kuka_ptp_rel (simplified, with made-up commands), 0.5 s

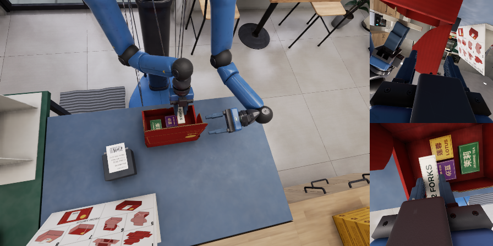R joints -43 10 115 -14 -111 38, 431 44 128, 33 -1 -94, -3 -100 0, 30. L joints 19 19 80 79 -111 101, 522 152 165, -2 -97 -24, 99 1 -11, 56. Torso joints 692. Base. Camera 710 -69 843, -29 16 -94, 18 98 11

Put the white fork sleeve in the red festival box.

R: PTP_REL {A1 -0.17, A2 4.39, A3 -8.55, A4 0.40, A5 3.25, A6 0.18}
R: GRIP(23.3)
L: PTP_REL {A1 0.05, A2 -0.05, A3 0.08, A4 0.04, A5 -0.05, A6 0.01}
